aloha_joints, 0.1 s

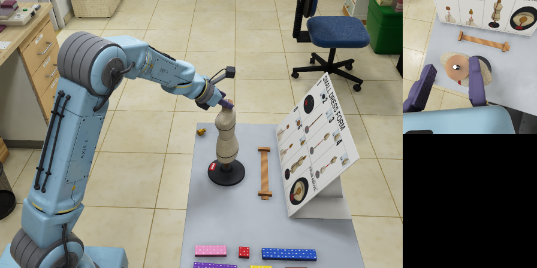R joints 38 26 10 105 -89 37 -87, 533 -373 307, 29 -69 -67, -92 -39 0, 50. Torso joints 540. Base. Camera -355 -374 971, 75 7 -66, 7 -100 -3
[0.659, 0.461, 0.182, 1.834, -1.561, 0.647, -1.516, 0.69, 0.540, 0.000, 0.000, 0.000]

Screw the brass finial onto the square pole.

[0.651, 0.416, 0.189, 1.867, -1.538, 0.661, -1.533, 0.69, 0.540, 0.000, 0.000, 0.000]
